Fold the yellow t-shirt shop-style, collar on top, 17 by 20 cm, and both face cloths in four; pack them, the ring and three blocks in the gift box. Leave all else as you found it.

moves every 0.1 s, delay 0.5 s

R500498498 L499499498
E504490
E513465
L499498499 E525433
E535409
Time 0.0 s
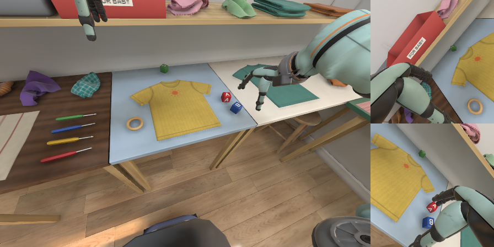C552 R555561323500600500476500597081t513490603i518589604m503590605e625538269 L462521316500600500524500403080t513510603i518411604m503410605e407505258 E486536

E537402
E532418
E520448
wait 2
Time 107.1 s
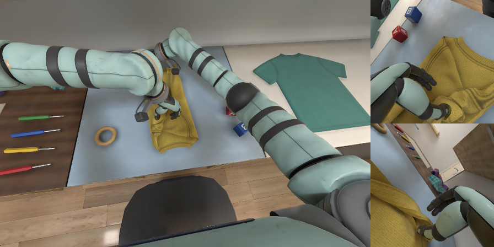C565 R459601351462592510408464483030t513518605i517560605m503561605e546572300 L486598297469595496407469478040t513487604i517434605m503435605e406540280 E491549

R497493498501502494500 L493495494501502491500
R497494498500502494500 L494495494501502492500
R498495498500501496500 L495497495501502494500
R499496498500500498500 L497498496500501495500
R500497499501500499500 L499498497
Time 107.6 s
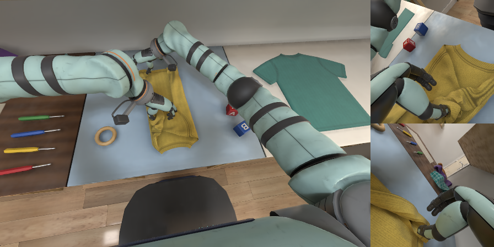C565 R458599351473595512404474486030t513518605i517560605m503561605e545568301 L483595295487599499402487482040t513487604i517434605m503435605e395544272 E491549

hold
hold
hold
hold
R498498498499503500500 L500499499
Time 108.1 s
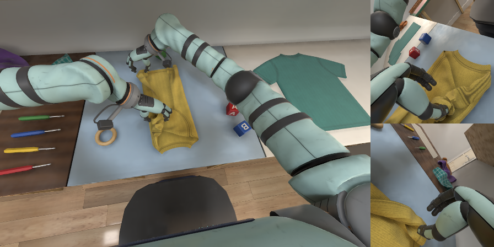C565 R457597351480597513402482488030t513518605i517560605m503561605e542564302 L481594292500600500401500484040t513487604i517434605m503435605e389547267 E491549

R495498498499505501500 L499499498501500499500
R493497499499507502500 L497499497501500497500
R490497499498510503500 L496500497500500496500
R488497499498512504500 L496500496500500496500
R488498499498513504500 L496500496501500496500
R489498499497513504500e497498499 L497500497501500496500
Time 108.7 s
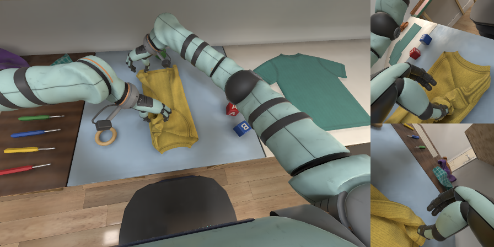C565 R456597351481597513402482490030t513518605i517560605m503561605e542564302 L481594292500600500401500484040t513487604i517434605m503435605e389547266 E491549

R490498499497513504500 L497501497501500496500
R492498500498513504500 L497501497501500496500
R492498499498513504500 L497501497501500496500
R493498499498513503500 L498501497500500496500
R494498500498513503500 L499501497500500496500
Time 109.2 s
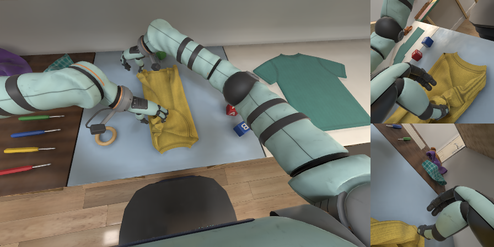C565 R450597351478597513404476512030t513518605i517560605m503561605e541565301 L478595291508600502402508484040t513487604i517434605m503435605e384550261 E491549

R496498500498513504500 L499500498501500496500
R498498500498513504500 L500501499501501496500
R499499500499514502500 L501501499
R500500499500514501500 L501501499500500499500
R500500499501514501500 L501501498
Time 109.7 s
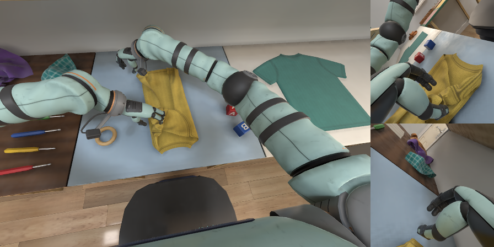C565 R445597352475596514410472534030t513518605i517560605m503561605e540565301 L477596290515599502402515484040t513487604i517434605m503435605e381552257 E491549

R499501500502514501500
R499501500502514501500 L501500499
R500502500502514501500 L501501499
R500503500502514501500 L501502499
R500504499502513501500 L501502499
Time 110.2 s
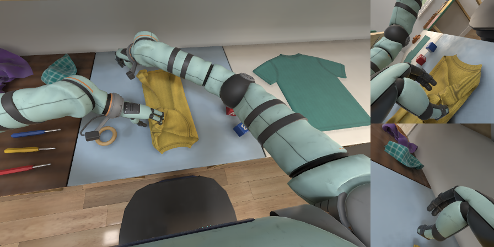C565 R443598353475595519425469559030t513518605i517560605m503561605e539567300 L476597290521598503403521485040t513487604i517434605m503435605e380554254 E491549

R500504499502513501500 L501502499
R500504499501514501500 L502502499
R500504499501513501500 L502502499
R501504499502510501500 L502504499
R504505499501506500500 L503507498
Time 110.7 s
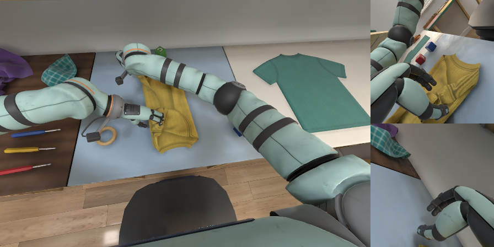C565 R442600354479594528444465575030t513518605i517560605m503561605e534572296 L476598290521598503403521485040t513487604i517434605m503435605e380555254 E491549

R507506500 L505508498
R509503501 L507506499
R511500501 L509502500
R511498500e510500504 L510500501
R512497501 L511499500
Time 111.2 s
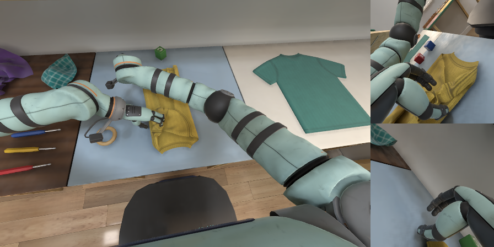C565 R442603354484593534462463585030t513518605i517560605m503561605e528575293 L477601290521598503403521485040t513487604i517434605m503435605e381557254 E491549

R512497501 L512499500
R512497501 L512498500
R511496501 L512498500
R510495502 L512498500
R509496502 L512498500
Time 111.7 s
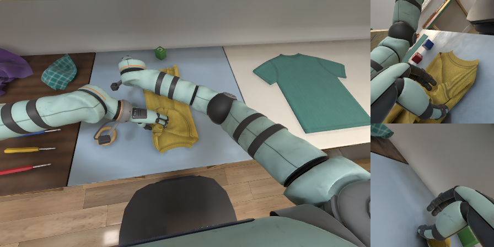C565 R447604355485593534463463585030t513518605i517560605m503561605e533576294 L481604290521598503403521485040t513487604i517434605m503435605e384560257 E491549

R510497501 L512498500
R510498501 L512498500
R509498501 L512498500
R509498501 L511498500
R509498501 L511498500
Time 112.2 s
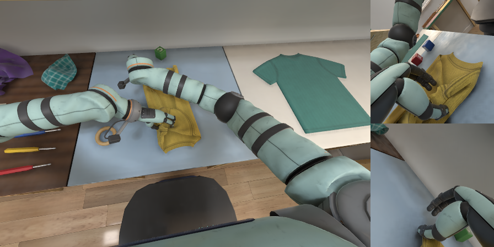C565 R452603356485593534463463585030t513518605i517560605m503561605e537578295 L486604290520598503403521485040t513487604i517434605m503435605e387562261 E491549

R509498501 L511498500
R508498501 L510498501
R506498500 L508498500
R504498500 L506498500
R503498499
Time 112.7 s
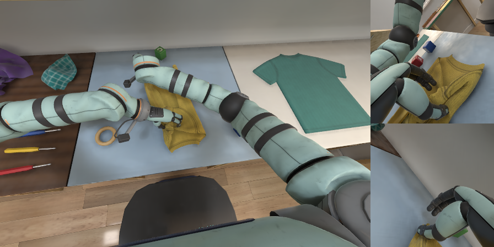C565 R457603357485593534463463585030t513518605i517560605m503561605e543579296 L493603291520598503403521485040t513487604i517434605m503435605e392564266 E491549

L501499499
hold
hold
hold
hold
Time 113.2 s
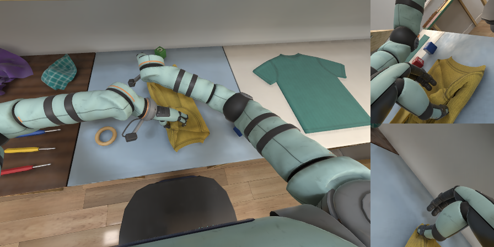C565 R460603358485593534463463585030t513518605i517560605m503561605e545579296 L496603292520598503403521485040t513487604i517434605m503435605e395564268 E491549

R500498499
R500498500
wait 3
R501494499 L501494499
R501489498e501494504 L501488498
R501484498e501492504 L500483498
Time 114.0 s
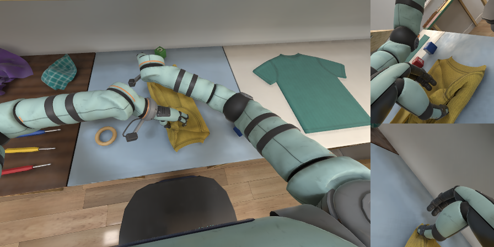C565 R460603358485593534463463585030t513518605i517560605m503561605e545579296 L496603292520598503403521485040t513487604i517434605m503435605e395564268 E491549

R502483498e501494503 L499480499
R505486496499499500500e504495503 L496482499500500502500
R510491495498498499500 L492486498499499503500
R517494494497497498500 L487489498499499504500
R523495493496497498500 L483490499499499504500
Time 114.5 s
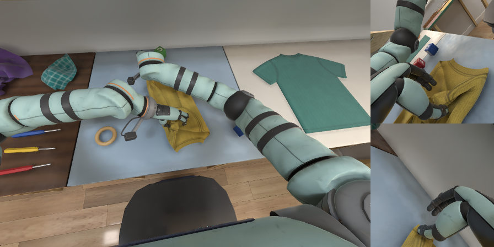C565 R460600358485593534463463585030t513518605i517560605m503561605e545578297 L496600291520598503403521485040t513487604i517434605m503435605e395563269 E491549

R528495493496497499500 L480491499499499504500
R531496493496497499500 L478492499499499504500
R531497492497497498500 L478494499499499504500
R530497493497497498500 L480495498499499504500
R529498494497497498500 L482496499500499504500
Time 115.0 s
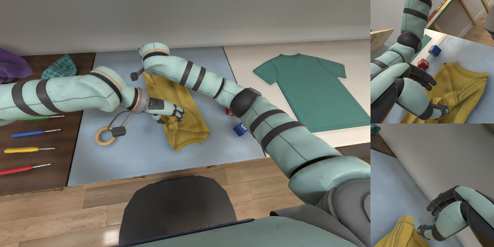C565 R467595355486595529459467585030t513518605i517560605m503561605e552577298 L490592291515599502403515484040t513487604i517434605m503435605e391553267 E491549

R527498494497497499500 L483497500500499503500
R525498494497497499500e525495498 L484497499499499502500
R525497495498496499500 L485497499499498502500
R525498495498496499500 L485497500500499502500
R525498496498496499500 L485498500500499502500
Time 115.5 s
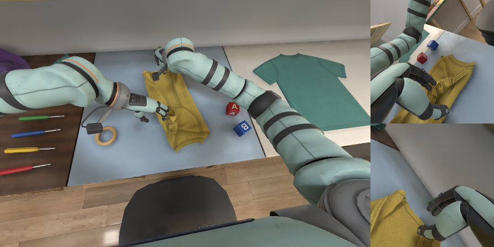C565 R483594352487596524453473584030t513518605i517560605m503561605e567578298 L478590291508600502402509481040t513487604i517434605m503435605e384547261 E491549

R526498496498496498500 L485498500500499502500
R526498496498497498500 L486498499499499502500
R525498496498497499500 L487498499499499503500
R525498496498496499500 L487498500500499503500
R524498497499496499500 L488498500500499502500
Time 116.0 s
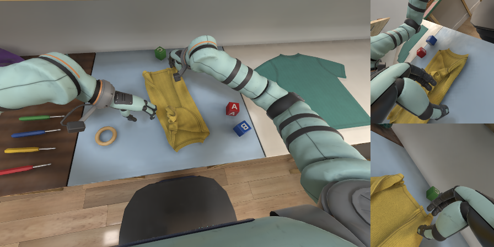C565 R496594349487597519447477581030t513518605i517560605m503561605e581577296 L469589291505600501402505479040t513487604i517434605m503435605e379544254 E491549

R522498497499497499500 L489498500500499501500
R517498498498498499500 L491498500500499501500
R512499498 L494499500
R506499499500499500500 L498499499500500501500
L500499499
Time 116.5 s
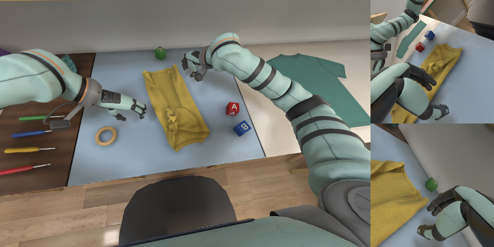C565 R510594348488598516440480578030t513518605i517560605m503561605e594574291 L461589291501600500403501477040t513487604i517434605m503435605e376541249 E491549

R500498499
hold
hold
L504498499500499500500t500502500i500498500m500498500
L509498499
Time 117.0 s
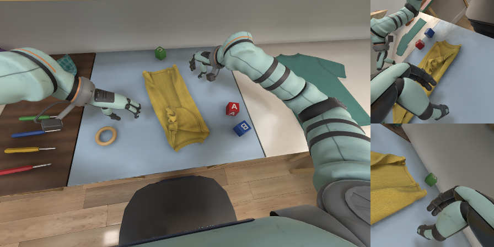C565 R515594347488598514438482577030t513518605i517560605m503561605e599572289 L458589292500600500403500476040t513487604i517434605m503435605e375540247 E491549

L515499500500499500500
L519499501500498500500
L521499500500497500500
L522499500500497500500
L522499500
L521499500501498500500
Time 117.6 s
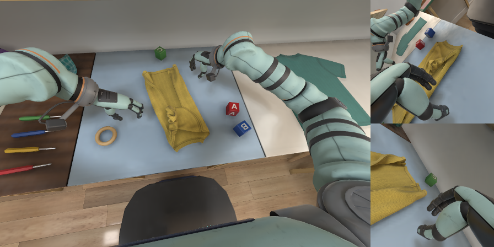C565 R515594347489598514438482577030t513518605i517560605m503561605e599572289 L462589292500600500403500475043t512489604i517433605m503433605e377541250 E491549

L520500500500497499500
L520500500500497499500
L520501500
L519501500500498500500
L518501501500497500500
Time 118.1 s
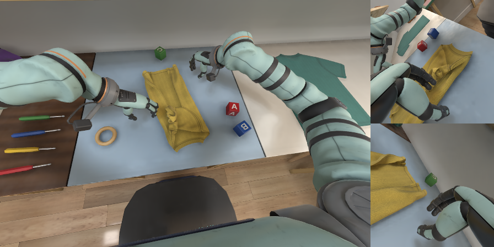C565 R515594347489598514438482577030t513518605i517560605m503561605e598572289 L473589293499600500404499471044t512489604i517432605m503433605e383543260 E491549

L518502501501497500500
L519503500501498500500
L519505500500498499500
L516509501500497499500
L513513500500497500500
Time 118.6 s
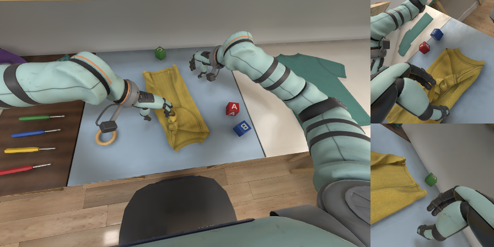C565 R515594347489598514438482577030t513518605i517560605m503561605e598572289 L484590293500600499406499466044t512489604i517432605m503433605e391545269 E491549

L508515500
L502514499
L500512498
L500508498
L499504499
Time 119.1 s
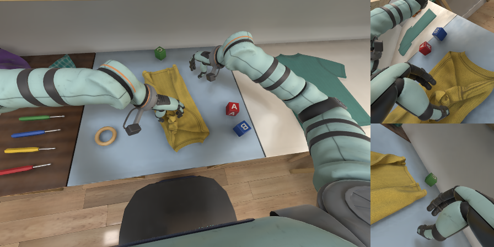C565 R515594347488598514438482577030t513518605i517560605m503561605e598572289 L493595294500600499408499461044t512489604i517432605m503433605e399550275 E491549

hold
hold
L500498499
hold
hold
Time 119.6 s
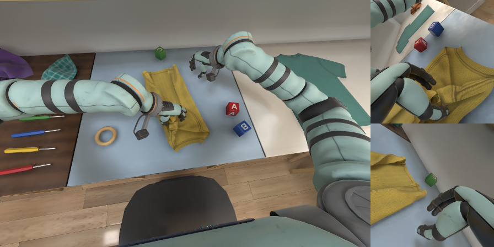C565 R515594347488598514438482577030t513518605i517560605m503561605e598572289 L494601294500600499408500461044t512489604i517432605m503433605e400555275 E491549

hold
L499498499
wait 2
L500499499
hold
Lt500494500i500505500m500505500
hold
Li500505500
Lt500496500i500505500m500505500
Lt500496500i500505500m500504500
Li500505500m500504500
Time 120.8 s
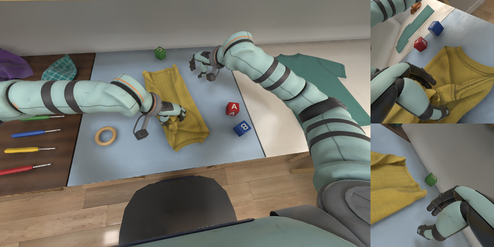C565 R515594347488598514438482577030t513518605i517560605m503561605e598572289 L494601294500600499408500461044t512489604i517432605m503433605e399554275 E491549

Lt500496500i500505500m500505500
Lt500496500i500505500
Lt500496500i500505500m500505500
Lt500496500i500505500m500505500
Lt500496500i500505500m500505500
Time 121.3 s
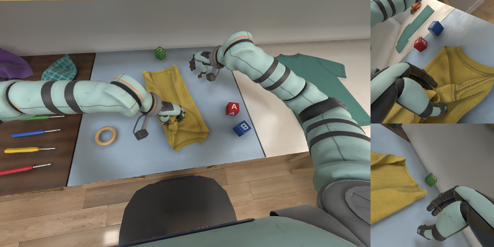C565 R515594347488598514438482577030t513518605i517560605m503561605e598572289 L494601294500600499408500461029t513482604i517440605m503440605e399554275 E491549

Lt500496500i500505500m500505500
Lt500496500i500506500m500505500
Lt500496500i500506500m500505500
Lt500495500i500506500m500505500
Lt500495500i500506499m500505500
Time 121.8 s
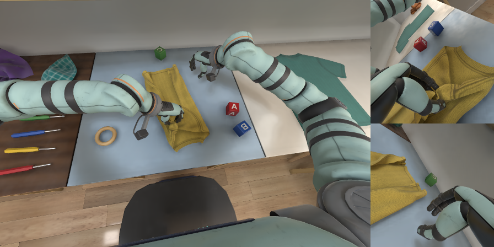C565 R515594347488598514438482577030t513518605i517560605m503561605e598572289 L494601294500600499408500461017t513477604i517448605m503447605e399554275 E491549

Lt500495500i500507499m500505500
Lt500495500i500506498m500505500
Lt500494500m500506500
Lt500496499i500503499m500502499
Lt501484494i499509496m501504497
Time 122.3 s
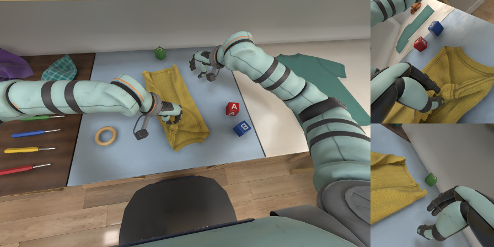C565 R515594347488598514438482577030t513518605i517560605m503561605e598572289 L494601294500600499408500461004t513471605i517455606m503454605e399554275 E491549

Lt503473489i498516492m501508495
Lt504467484i497521489m501510495
hold
hold
hold
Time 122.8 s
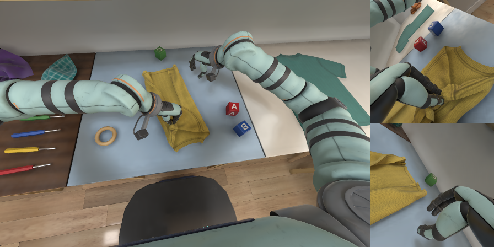C565 R515594347488598514438482577030t513518605i517560605m503561605e598572289 L494601294500600499408500461000t513471606i518459605m503460606e399554275 E491549

hold
hold
hold
hold
hold
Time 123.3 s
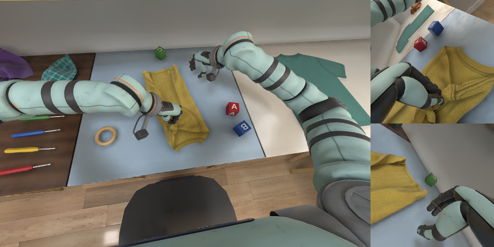C565 R515594347488598514438482577030t513518605i517560605m503561605e598572289 L494601294500600499408500461000t513470606i518459605m505462605e399554275 E491549

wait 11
L500496499
L499493499
L498489498
L498487498
L497485498
L496485498
L496485497
L496485497
L495485498
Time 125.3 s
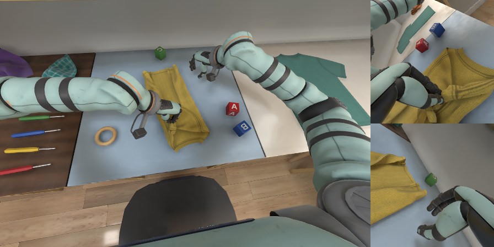C565 R515594347488598514438482577030t513518605i517560605m503561605e598572289 L493598294500600499408500461000t513470606i518459605m505462605e399552275 E491549

L494486498
L494487497
L493487496
L492487496
L491487497501500500500
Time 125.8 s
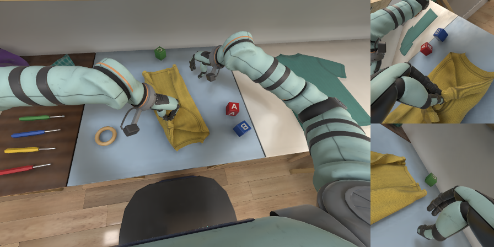C565 R515594347488598514438482577030t513518605i517560605m503561605e598572289 L491591293500600499408500461000t513470606i518459605m505462605e397547274 E491549

L491487497
L491488496
L490488496
L489489496
L489490496
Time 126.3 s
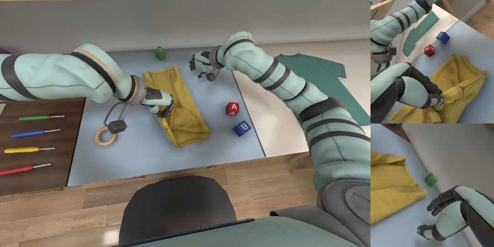C565 R515594347488598514438482577030t513518605i517560605m503561605e598572289 L487584292500600500408500461000t513470606i518459605m505462605e393541271 E491549

L490490496
L492492497
L494495498
hold
hold
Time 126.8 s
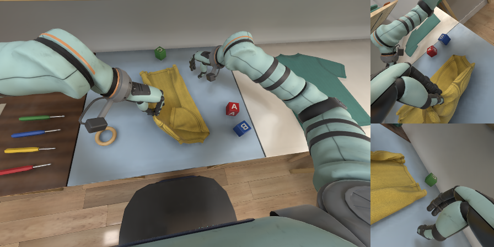C565 R515594347488598514438482577030t513518605i517560605m503561605e599572289 L481578291500600500408500461000t513470606i518459605m505461605e388536266 E491549

L500498499
hold
hold
hold
hold
L498501498500499499500
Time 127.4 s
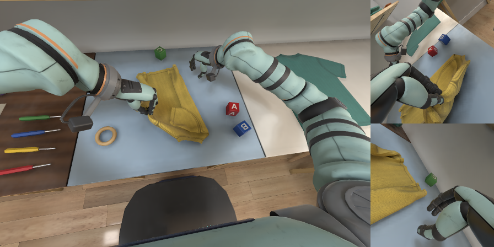C565 R515594347488598514438482577030t513518605i517560605m503561605e598572289 L478576290500600500408500461000t513470605i518459605m505461605e386535263 E491549

L496503496500499498500
L493505495501498497500
L490508494501497497500
L489510493500497496500
L489511493500497496500
L489511493500497496500
L490511493500497496500
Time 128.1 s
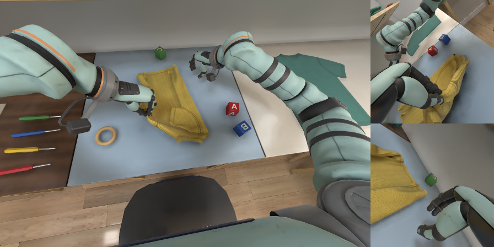C565 R515594347488598514438482577030t513518605i517560605m503561605e598572289 L477578289503600501409503459000t513470605i518459605m505461605e383536260 E491549

L490512492500497496500
L490512493501497495500
L491512493500496495500
L492513493500496496500e492533480
L492513493500496496500e496565475
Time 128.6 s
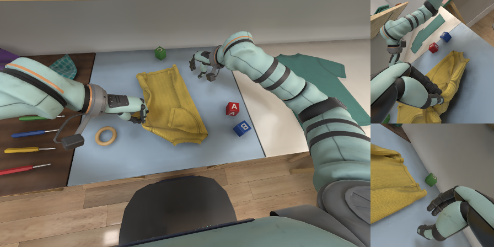C565 R515594347488598514438482577030t513518605i517560605m503561605e599572289 L471584286510599501412510454000t513470605i518459605m505461605e377540250 E491549

L491513493500495495500e502577468
L490513493500495495500e510574465
L490514493500495496500e514562465
L491514493500495496500e512543467
L492514494500496496500e508524471
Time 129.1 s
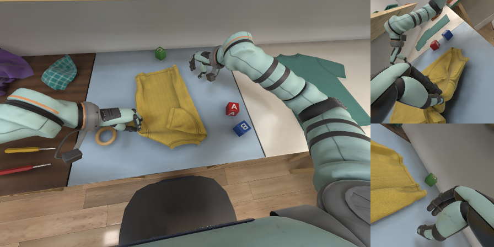C565 R515594347488598514438482577030t513518605i517560605m503561605e598572290 L467591283518598503416517449000t513470605i518459605m505461605e372548241 E491549

L494513494500496497500
L494511494500497498500
L496508495499498498500
L497505497
L499502498500499500500
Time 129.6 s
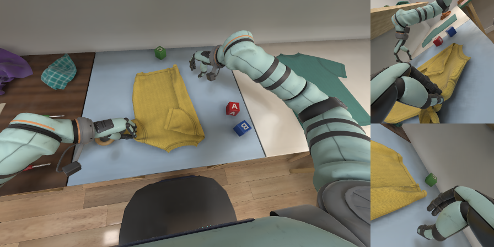C565 R515593347488598514438482577030t513518605i517560605m503561605e599572290 L461600279528596504423525441000t513470605i518459605m505461605e377583219 E491549

hold
L500499499
L500499499
hold
Lt502478491i498511495m499501498
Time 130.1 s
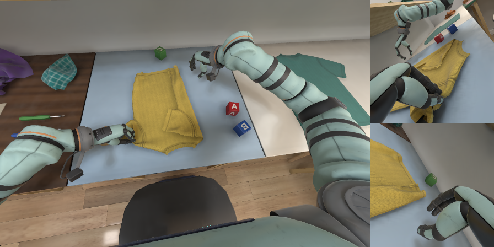C565 R515593347489598514438482577030t513518605i517560605m503561605e599572290 L459604278531595505426527438000t513470605i518459605m505461605e378585212 E491549

Lt500499498i500492501m499486501
Lt500514499i500482501m499475502
Lt500518499i500478499m499478501
Li499482499m500488499
Lt500508500i499491499m500495499
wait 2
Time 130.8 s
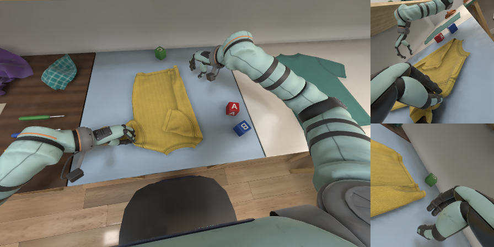C565 R515593347489598514438482577030t513518605i517560605m503561605e599572290 L459604278530595505426527438005t513470604i518453606m504451606e378585212 E491549

hold
Lt500499500
hold
hold
hold
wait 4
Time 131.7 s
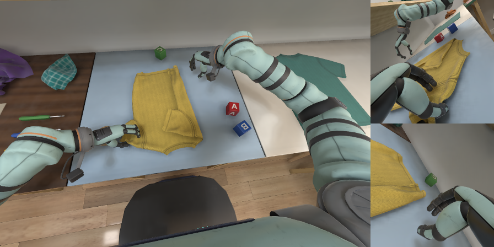C565 R515593347489598514438482577030t513518605i517560605m503561605e599572290 L459604278530595505426527438035t513485604i517436605m504437605e378585212 E491549

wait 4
L500496499
L501492499e505507502
L503488500500501499500e533545501
L500488501e563572499
L497493500e551551501
Le521518502
hold
hold
hold
L501497500500501502500
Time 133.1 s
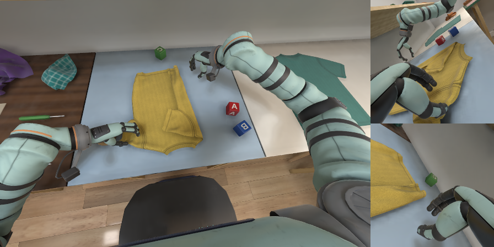C565 R515593347489598514438482577030t513518605i517560605m503561605e599572290 L459600278532595505426528438035t513485604i517436605m504437605e395605211 E491549

L501496502501504503500
L501495503501507504500
L502493504501508505500
L502492504501509506500
L502492504501511506500
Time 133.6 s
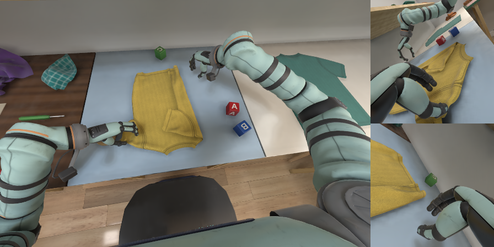C565 R515593347489598514438482577030t513518605i517560605m503561605e599572290 L459600278530595504426526439035t513485604i517436605m504437605e396605212 E491549

L502492505501511506500
L502491505501511506500e496487527
L502491505501511507500
L500499499500500500500
hold
